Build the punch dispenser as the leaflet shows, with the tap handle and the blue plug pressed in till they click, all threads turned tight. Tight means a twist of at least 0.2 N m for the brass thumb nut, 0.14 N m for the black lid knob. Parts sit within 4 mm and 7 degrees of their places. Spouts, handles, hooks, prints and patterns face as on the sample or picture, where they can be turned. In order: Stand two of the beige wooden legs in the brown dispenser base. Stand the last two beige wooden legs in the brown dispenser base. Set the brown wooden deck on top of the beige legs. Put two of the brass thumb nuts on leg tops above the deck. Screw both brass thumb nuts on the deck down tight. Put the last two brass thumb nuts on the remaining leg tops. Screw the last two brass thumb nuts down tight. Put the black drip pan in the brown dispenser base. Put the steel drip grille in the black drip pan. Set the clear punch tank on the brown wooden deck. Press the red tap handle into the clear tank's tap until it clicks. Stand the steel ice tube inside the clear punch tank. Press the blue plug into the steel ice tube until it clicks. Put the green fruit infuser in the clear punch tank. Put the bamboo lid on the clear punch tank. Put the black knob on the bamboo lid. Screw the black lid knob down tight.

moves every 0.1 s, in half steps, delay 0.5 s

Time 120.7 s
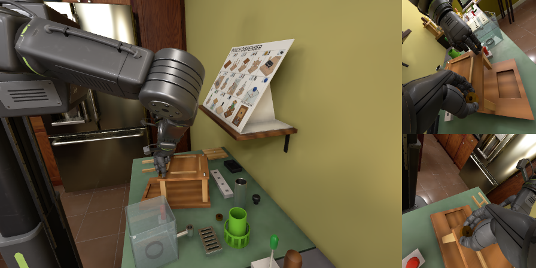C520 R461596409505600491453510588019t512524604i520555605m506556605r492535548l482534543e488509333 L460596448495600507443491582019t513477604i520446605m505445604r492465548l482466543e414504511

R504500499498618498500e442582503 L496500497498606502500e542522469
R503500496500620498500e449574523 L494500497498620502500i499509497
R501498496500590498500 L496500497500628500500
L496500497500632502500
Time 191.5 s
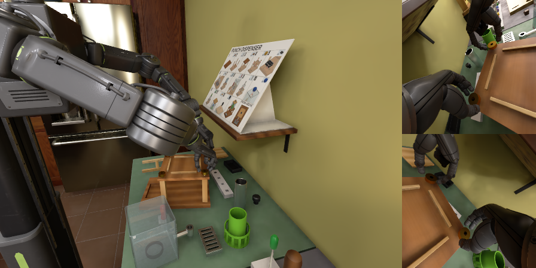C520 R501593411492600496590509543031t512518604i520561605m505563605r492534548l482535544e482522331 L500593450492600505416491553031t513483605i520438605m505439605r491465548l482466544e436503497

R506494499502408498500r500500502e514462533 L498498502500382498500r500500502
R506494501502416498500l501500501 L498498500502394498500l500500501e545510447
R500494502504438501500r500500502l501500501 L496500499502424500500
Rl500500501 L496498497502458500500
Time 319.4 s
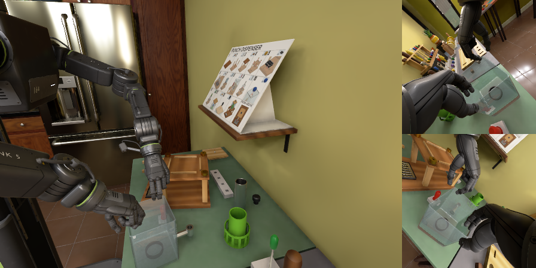C520 R453592343500600500590500544024t512521604i519558605m506557605r492534556l482533550e411498281 L463592374499600500456500590023t513478605i520443605m505443605r491466556l482468550e421519456

Rt500504500i500496500m500495500 Lt500495500i500506500m500505500
R498500502t500504500i500496500m500495500 Lt500495500i500506500m500505500
Rt500504500i500496500m500495500 Lt500495500m500505500
Rt500504500i500496500m500495500 L498498502t500498499i499503499m500501499
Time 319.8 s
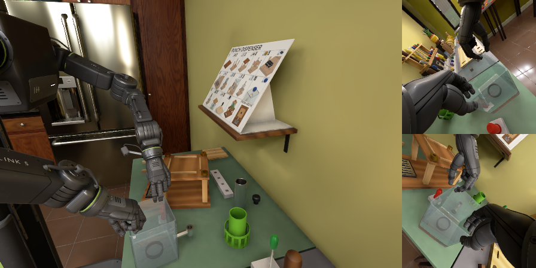C520 R453597344500600500590500544015t513526604i519554605m506553605r492534556l482533550e414501283 L464597376500600500456500590013t513473605i520448606m505448605r491466556l482468550e418524456

Rt500504500i500496500m500499500 Lt501491496i498506497m500504497r500500498l501499499
Rt500499500i500495500m500501500 Lt502482492i497510495m499507495l501500498
Rt500502499i500498500m500498499 Lt502478489i497512494m499510494r500500497
Rt501510496i499496498m499493497r500500499l500500499 Lt502479490m499509495l501500498
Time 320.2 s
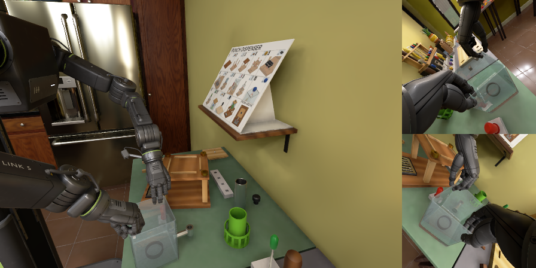C520 R453599343500600500590500544006t513530604i520549605m506548605r492534556l482533550e414502283 L463599376500600500456500590002t513468605i521454606m505454606r491466556l482468550e417527455

Rt502519492i498493496m499490495r500500497l501500498 Lr500500498l501500498
Rt502523489i498491495m499489494 Li496511495r500500498
Rt502522490m499490495l501500498 Lr500500498l500500498
Rr500500498l500500498
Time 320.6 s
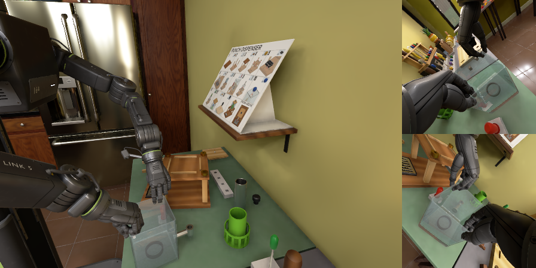C520 R453599344500600500590500544001t513532605i520546606m506546606r492534556l482533550e414502283 L464599376500600500456500590000t513467604i520456606m505455605r491466555l482467549e417527455

Rr500500498 Lr500500498l500500498
Rr500500498l500500498
Lt503480491r500500498l500499498
Rr500500498l500501498
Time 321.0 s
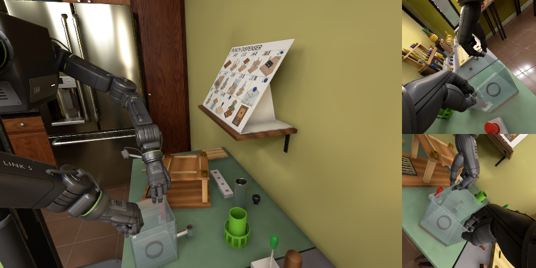C520 R453599344500600500590500544000t513534604i520545605m506544605r492534554l482533549e414502283 L464599376500600500456500590000t513466604i521456605m505455604r492467552l483467547e417527455

L496496501
R497496504 Lr500499499l500499499
Rm498489494r500501498l500501498
hold
R498498502
Lr500499499l500499499
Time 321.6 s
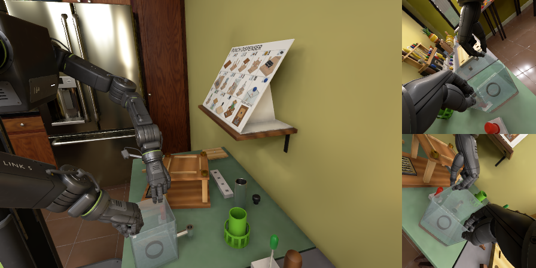C520 R453599344500600500590500544000t513534604i520545605m506545605r492534550l482534545e414502283 L464599376500600500456500590000t513466604i520456605m505455604r492467549l482466544e417527455

Rr499501499
R498488500 L496486501
R498468502 L496468501e498500512
R498442502i497491496m503488493 L496440501m499509496r499499499e496504520
R495414503 L495414503e495504526
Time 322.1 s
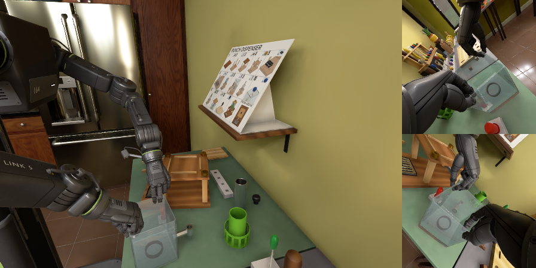C520 R453599344500600500590500544000t512534604i520544604m501544605r492535548l482535543e414502283 L463598376500600500456500590000t513466604i520456605m505455604r492466548l482465543e417526455

R497396504 L497394506e503490529
R499386508500498500500i499491496m499489494 L498384510500498498500e510472532
R505384515500494498500 L499382518500494498500e515458538
R511382527502488498500 L498380530500488498500e516450544
R521388541502480498500 L498386544500480498500
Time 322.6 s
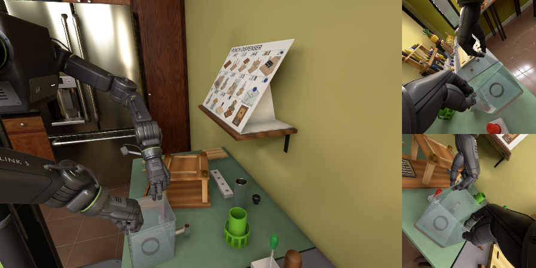C520 R453595344500600500590500544000t512534604i520544604m502545605r491536547l482535543e413499282 L463594375500600500456500590000t513466604i520456605m505455605r492465547l482465542e417527457

R528396554500472498500 L499394561500474498500
R536412568501466496500 L500410575501468496500
R540430579501464496500 L500428584501464496500
R545446586503462494500 L500446587501460496500
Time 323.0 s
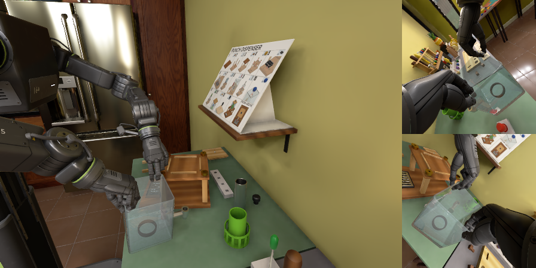C520 R454577345500600500589500545000t513534604i519544604m507544605r491536547l482535543e405491278 L463577377501600500455500589000t512466604i520456605m504455605r491464547l481464542e418523463

R546458588503460494500 L500458587501460496500
R546466588503458494500 L500468587501460496500
R546470590501458494500 L498472585501460496500
R546472592501460494500e585522555 L498474585503458496500e476488550
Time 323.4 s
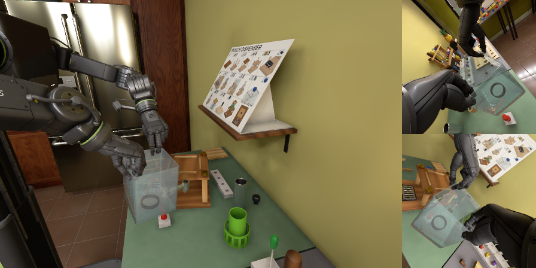C520 R459560352501600500582499557000t513534604i520544604m507545605r491536547l482535543e404489278 L464559385502600500443501582000t512466604i520456605m504455605r491464547l481464542e419516473

R544472592501460494500 L498474583503458496500e479480547
R544472592501460494500 L499474581503458496500e483462548
R543472594501460494500 L499474579501460496500e485446546
R545472594503460494500 L502474578501460496500t502480491m500510494e487432544
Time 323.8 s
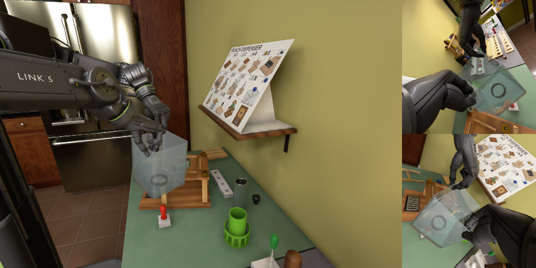C520 R467552366503600502567496574000t513534604i520544604m507544605r491536547l482535543e416494283 L464551400505600501426502568000t512466604i520456605m504455605r491464547l481464542e416514484

R543472594503460494500 L502474576501460496500e489428539
R543474596503460494500 L502476574503460496500e490432531
R541478595501460494500 L501480571503460496500e489436526
R539490593501462494500 L501492567503460496500e487452524
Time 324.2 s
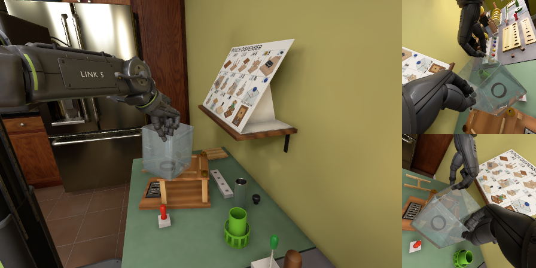C520 R476548382505600503548495588000t513534604i520545604m507545605r491536547l482535543e430497293 L465547414506600503412504548000t513466604i520455605m504455605r491464547l481464542e412511493

R538510591501464494500t501520491m497488493 L504512566503462496500e488466518
R532534577501468494500 L502536555503468496500e494476509
R523558559501476496500 L502558541501476496500e500486502
R515570538501484496500 L499570526500484498500e503506496
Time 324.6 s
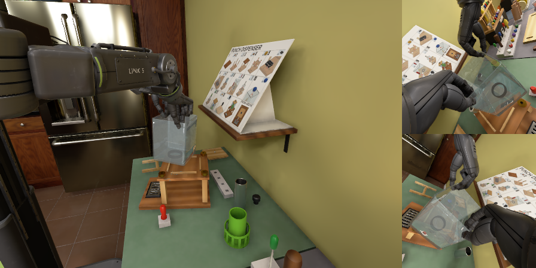C520 R484544397506600506526493596000t513535604i520545605m507545605r491536547l482535543e442499306 L466544426507600505404506526000t513466604i520455605m506455605r491464547l481464542e409500500

R509568518t503520491m503487492 L499566514e503522494
R503552507 L497550506502496500500e503524494
R498530500500500498500 L496528501e503516494
R496512497 L494512499e503510494
